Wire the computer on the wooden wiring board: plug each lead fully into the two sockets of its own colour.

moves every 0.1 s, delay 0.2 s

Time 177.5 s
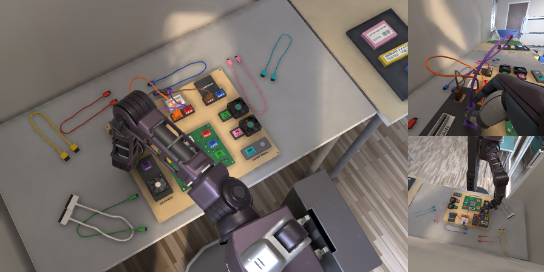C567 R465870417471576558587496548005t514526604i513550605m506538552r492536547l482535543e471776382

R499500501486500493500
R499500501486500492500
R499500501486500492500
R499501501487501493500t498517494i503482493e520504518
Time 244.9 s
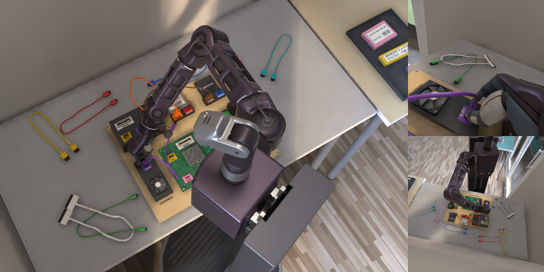C567 R469882391520593468413502451004t513527604i514550605m506538553r491536547l482535543e519798447

hold
R501506501
hold
hold
R501508500
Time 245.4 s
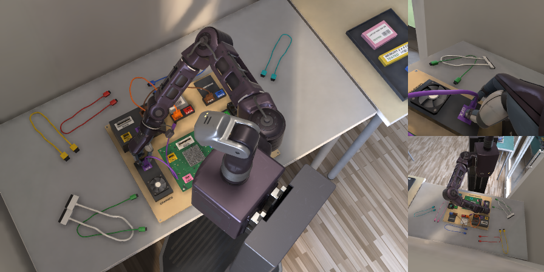C567 R469883391519593467413500451004t514528604i514550605m506538553r491536547l482535543e520800448

R501510500
R501511500
R501512501
R501509501500500500500
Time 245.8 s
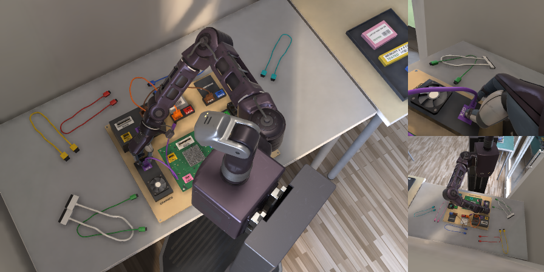C567 R469884391518593467413500451004t515528604i514551605m506538553r491536547l482535543e520801447

hold
hold
R501510500
R501511500
hold
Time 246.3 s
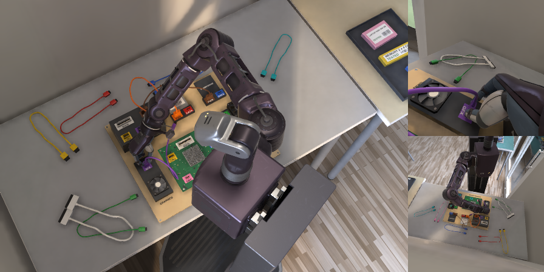C567 R469884391518593467413499451004t515528604i514550605m506538553r491536547l482535543e521802448

R501510500
R501503500e496496499
R501497500
R500497500
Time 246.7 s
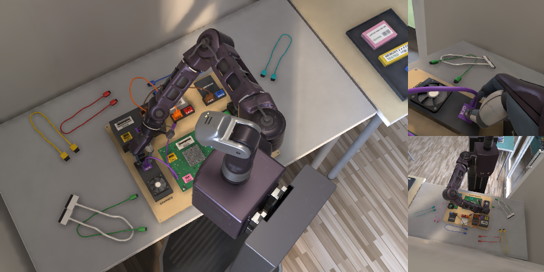C567 R469884391518593467413499451004t515528604i514550605m506538553r491536547l482535543e521802448

hold
hold
hold
R500499500t502519493i503480492
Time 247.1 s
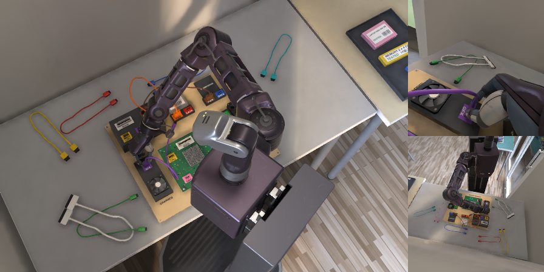C567 R469884391519593467413500451004t514528604i513551605m506538553r491536547l482535543e520799447

R500498500t501500500i500499500
R499489502t500498500i499502500
R497478505t499496500i497503500
R494467509t499490500i498509499m500499502r500500501l500500501
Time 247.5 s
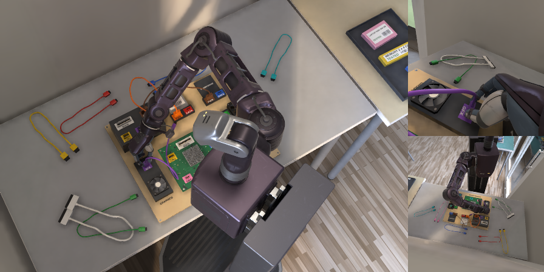C567 R469883391519593467413500451006t514527604i516553606m506538553r491536547l482535543e520798448

R493464511t499490500m500499505r500500503l500499503
R494469509m500498506r500498504
R495477506m500499506r500498506l501499504
R498488503m500500504l500500503e502493501
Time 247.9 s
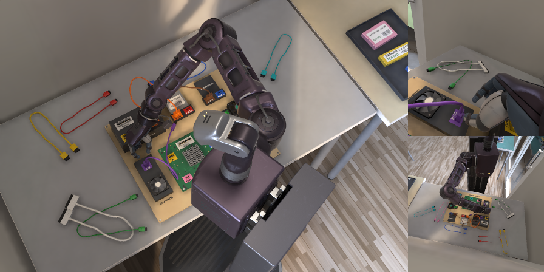C567 R467870396518593467413500451018t513518604i513561605m506537556r491536549l482534545e524790450

R499496500m500501503r500499504
Rr500500502l500500501
Rl500500501
hold
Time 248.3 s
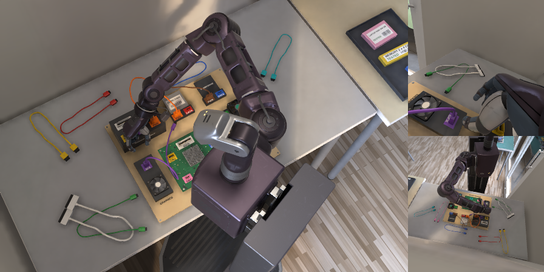C567 R466866397519593467413500451021t513516604i513562605m506537562r492534555l482534548e525788450

hold
B497503500
B489512501
B479524502
B470534502
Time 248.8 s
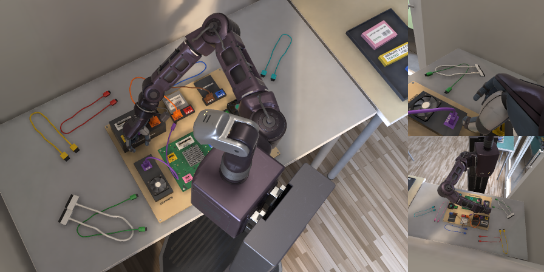C567 R466866397519593467413500451021t513516604i513562605m506537562r492534555l481534549e525788450

B466538502
B468535502
B475528502
B486516502
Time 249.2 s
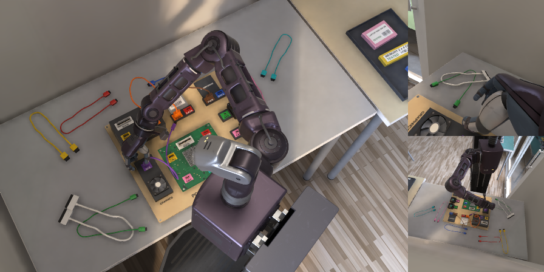C567 R466865375519593468413500450021t513516604i513562605m506537562r492534555l481534549e525788427

hold
hold
hold
hold
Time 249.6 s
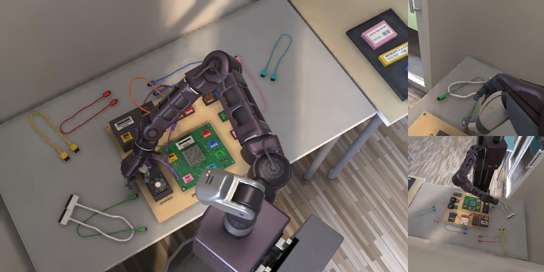C567 R466865367519593468413500450021t513516604i513562605m506537562r492534555l481534549e525788422

hold
hold
hold
hold
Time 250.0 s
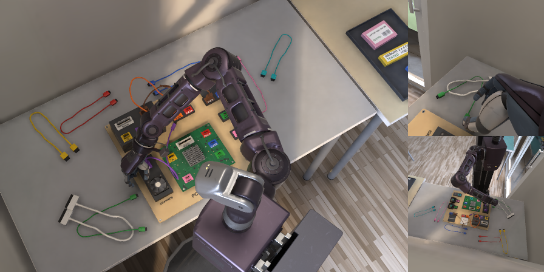C567 R466866368519593467413500450021t513516604i513562605m506537562r492534555l481534549e525788422

hold
hold
R500486498t500504500i500495500l501499501
R500471499
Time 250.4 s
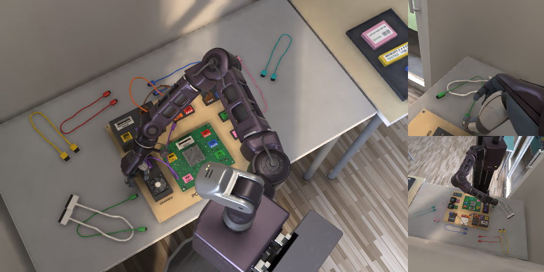C567 R466866368519593467413500450021t513516604i513562605m506537562r492534555l481534549e525788422

R502456502501503501500
R504450506503508502500t500501500
R510455517505514504500t500505500i501494499m500500499r500500499l500500499
R516465530507519505500t499500500i500498500m499500500r500500501l500500501e539454498
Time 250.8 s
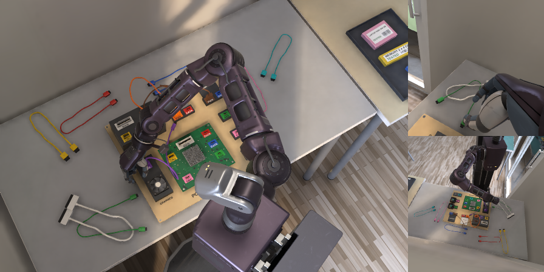C567 R466853369517593468412500453015t513520604i513558605m506537562r492534555l482533550e529775423

R520481538508520506500t500505499i501494499m500500499r500500499l500500499e542467498
R522492542507520506500t499500500i499503500m500500501r500500501l500500501e545485500
R522498543506519505500e556514507
R522500546507519505500t500498501e567538509
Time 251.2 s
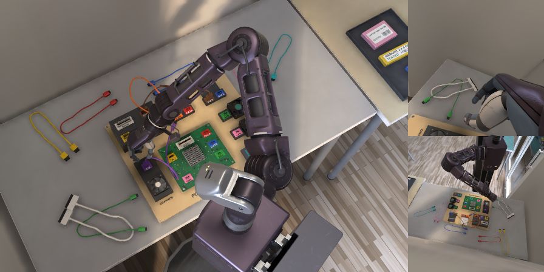C567 R473841383501597475403495477010t513523604i513553605m505537561r492534555l482533550e547761422

R524501550508521506500e570547503
R525501550508521506500e563545495
R524504548509521506500e551541489
R522509546509522506500
